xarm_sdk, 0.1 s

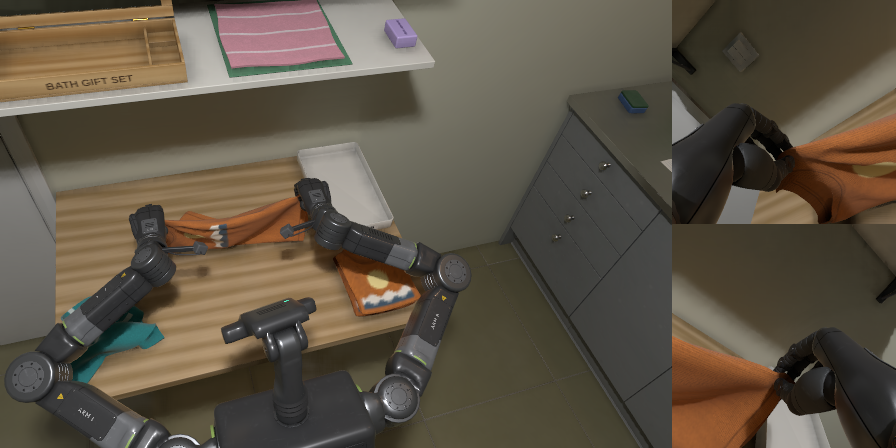R 674 -176 185, 57 0 -82, 82 0 57, 0, tips 16 47 121, 22 60 126, 5 58 125, -13 53 122, -28 55 109. L 675 192 183, 57 0 -82, -82 0 -57, 0, tips 16 -45 122, 20 -59 125, 4 -59 125, -13 -53 122, -27 -56 109. Base. Camera -227 124 1244, 58 -26 -77, -31 -95 9
right.set_servo_cartesian([674.4, -176.2, 184.7, 145.1, -0.1, 89.8])
right.set_gripper_position(0)
right.move_thumb(15.8, 46.6, 120.9)
right.move_index(22.4, 59.8, 125.6)
right.move_middle(4.8, 57.7, 124.8)
right.move_ring(-12.5, 53.3, 121.6)
right.move_little(-28.0, 55.3, 109.2)
left.set_servo_cartesian([675.2, 191.6, 183.4, -145.3, 0.0, -89.9])
left.set_gripper_position(0)
left.move_thumb(15.8, -44.8, 121.9)
left.move_index(20.3, -59.3, 125.2)
left.move_middle(3.8, -58.9, 125.0)
left.move_ring(-12.6, -53.3, 121.5)
left.move_little(-27.2, -55.6, 109.2)
base.move(0.0, 0.0, 0.0)

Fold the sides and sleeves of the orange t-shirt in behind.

right.set_servo_cartesian([669.0, -176.3, 189.0, 144.7, -0.1, 89.8])
right.move_thumb(18.7, 66.7, 110.4)
right.move_index(20.5, 42.8, 119.1)
right.move_middle(4.9, 50.4, 121.4)
right.move_little(-27.9, 55.3, 109.3)
left.set_servo_cartesian([669.8, 191.6, 187.7, -145.0, 0.0, -89.9])
left.move_thumb(19.1, -66.8, 110.9)
left.move_index(19.8, -42.8, 118.7)
left.move_middle(4.3, -51.3, 121.7)
base.move(-33.1, 0.0, 0.0)
